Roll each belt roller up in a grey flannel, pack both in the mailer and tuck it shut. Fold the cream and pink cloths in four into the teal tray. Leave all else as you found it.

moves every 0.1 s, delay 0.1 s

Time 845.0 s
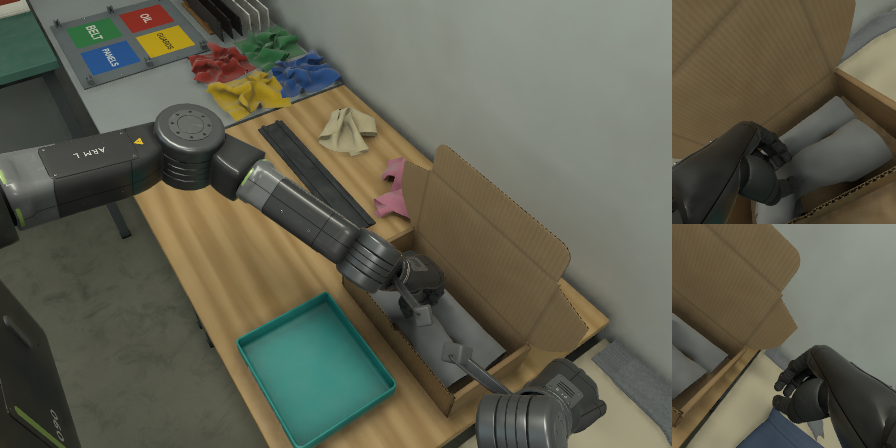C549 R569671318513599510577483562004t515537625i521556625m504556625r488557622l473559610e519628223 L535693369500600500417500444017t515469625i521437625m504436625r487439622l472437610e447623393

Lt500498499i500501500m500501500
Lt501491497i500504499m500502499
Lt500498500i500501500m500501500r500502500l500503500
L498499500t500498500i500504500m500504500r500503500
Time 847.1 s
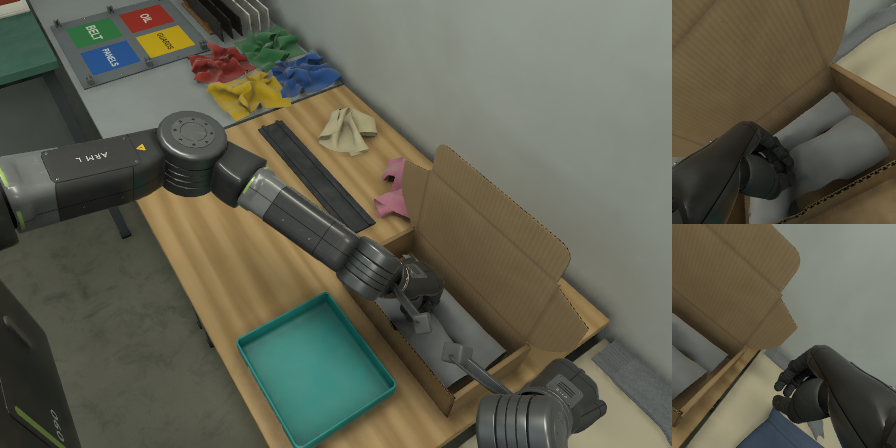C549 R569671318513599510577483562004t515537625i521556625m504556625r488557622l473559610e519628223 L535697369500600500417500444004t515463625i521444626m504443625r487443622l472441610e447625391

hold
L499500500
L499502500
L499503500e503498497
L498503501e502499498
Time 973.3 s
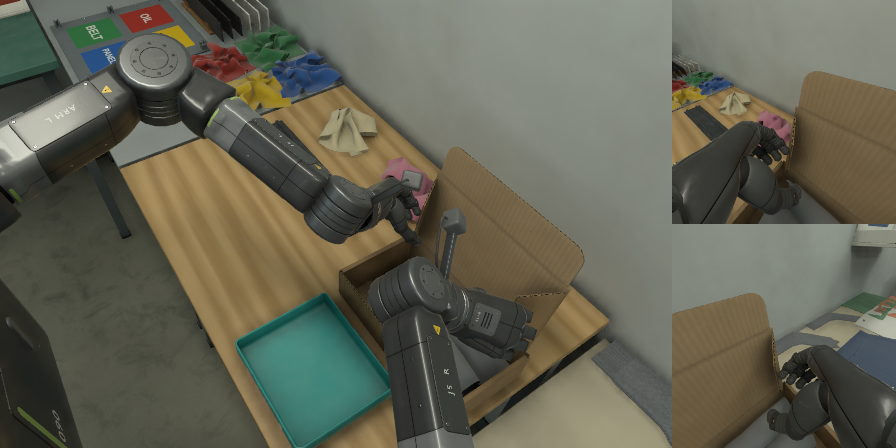C549 R558665351524581553591501458044t515518624i521576626m504577625r488577621l472579609e522633258 L533665392558581499499500400044t515483625i521423625m504424626r488423622l472421609e439602403

hold
hold
hold
Ri499499499
Ri499500499
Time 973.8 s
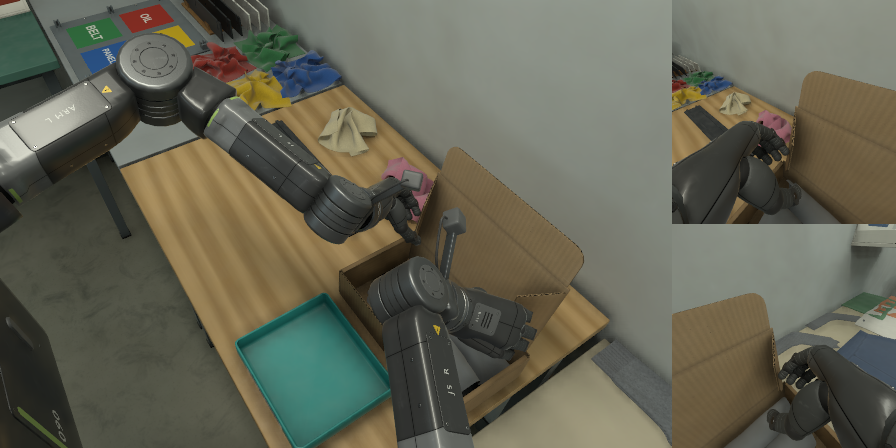C549 R558665351524581553591501458044t515518624i521576625m504577625r488577621l472579609e522633258 L533665392558581499499500400043t515483625i521424625m504424626r488423622l472421609e439602403

hold
Li500501501
hold
Li500500501
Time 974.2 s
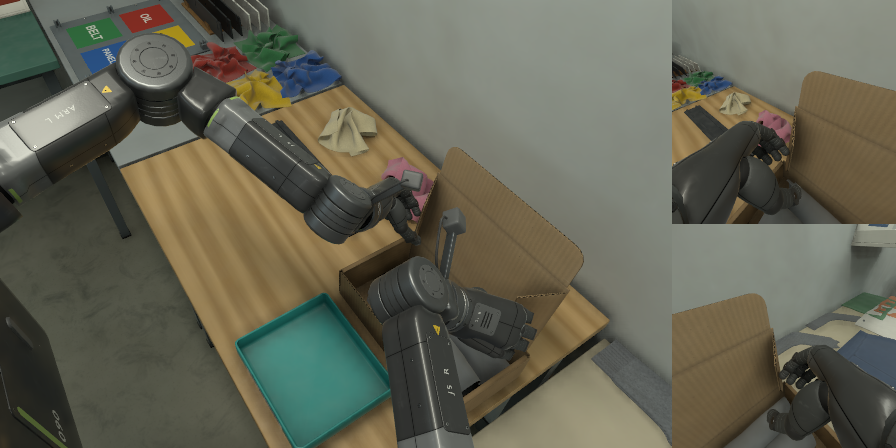C549 R558665351524581553591501458044t515518624i520576625m504577625r488577621l472579609e522633258 L533665392559581499498500400043t515483625i521425626m504424626r488423622l472421609e439602403

hold
Ri501499501
hold
L499499500
R498499498500499499500 L497499500
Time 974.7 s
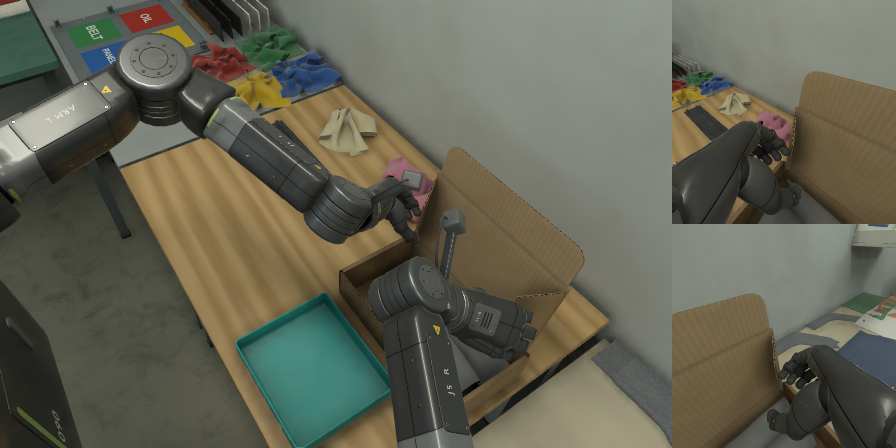C549 R558665351524581553591501458044t515518624i521576626m504577625r488577621l472579609e522633258 L533665392559581499498500400044t515483625i521424626m504424626r488423622l472421609e439602403

R498499495 L494499500i500500499
R498499492 L492499501500501499500e495496504
R498498491500499500500 L491498501
R497498491 L491498501500501500500
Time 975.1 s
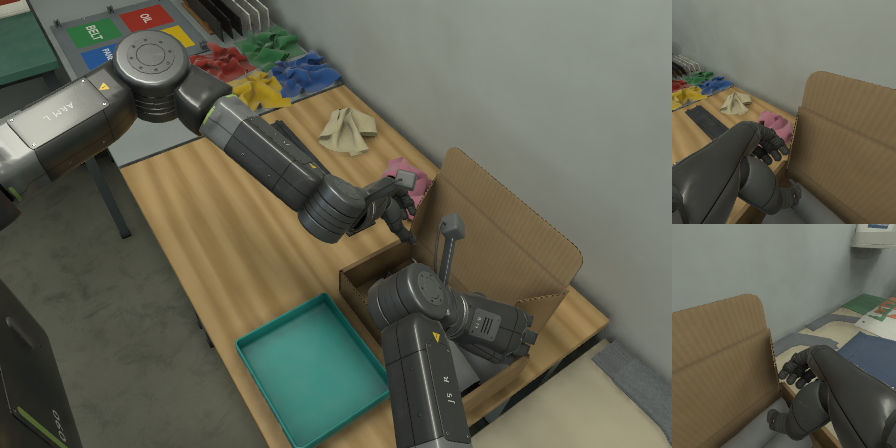C549 R558665348524581553591500459044t515518624i521576626m504577625r488577621l472579609e523633254 L530665393559581499498500400044t515483625i521423625m504424626r488423622l472421609e437601404

R499499491500498500500 L491499502500501500500
R500499491 L491499504500502500500
R501499491500498499500 L491499506
R502498491500498499500i500500499 L491499507500502500500
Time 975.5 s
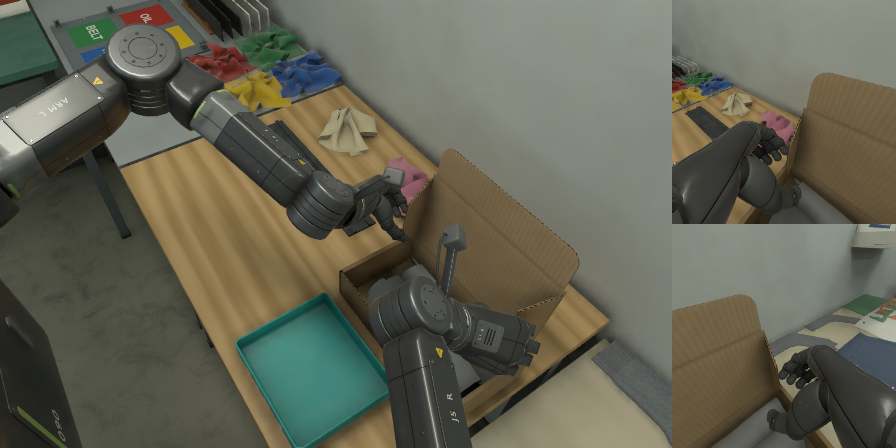C549 R558665344523581554592500461044t515518624i521576626m504577625r488577621l472579609e523633250 L527665394559581498496500400044t515483625i521423625m504424626r488423622l472421609e433600407

R502498490500498500500 L491499507500502500500i500501500
R502499489500497500500 L491499507500503500500
R501499489500496500500e501495485 L491498506500504500500
R498497488499496500500 L489497504501505501500
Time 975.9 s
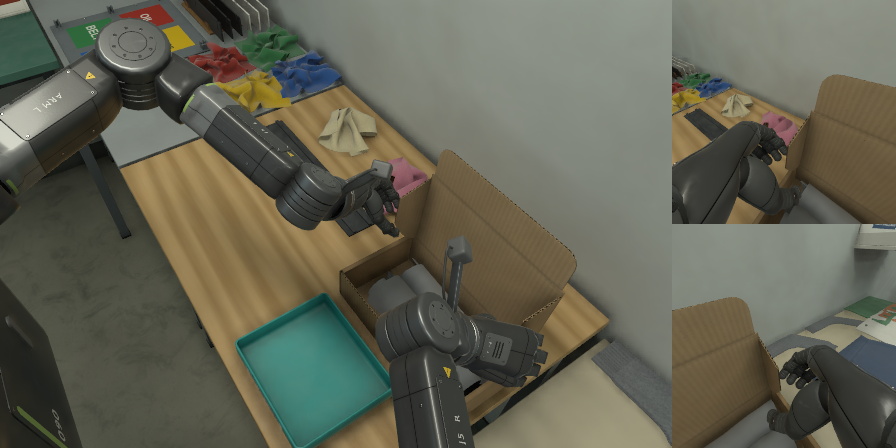C549 R559665340521581555594499465044t515518624i521576625m504577625r488577621l472579609e523632244 L524665397559581495491500400044t515483625i521424625m504424626r488423622l472421609e429600410

R496495487497495499500 L488495501502506501500
R494493486495493498500 L486493500503508502500e488490506
R493492486494492498500 L485493499504509503500
R493490489493492498500i500500501 L486494500505510503500
